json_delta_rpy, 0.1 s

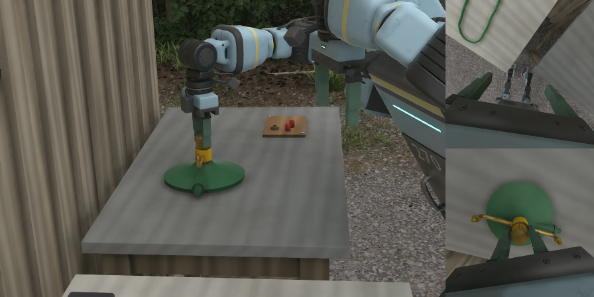R 462 -489 101, 0 0 -100, -15 99 0, 36. L 360 64 323, 0 0 -100, 0 -100 0, 110. Base. Camera 854 1164 693, -24 -91 -34, -96 27 -4

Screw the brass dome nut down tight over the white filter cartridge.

{"right": {"grip": 0.00}}
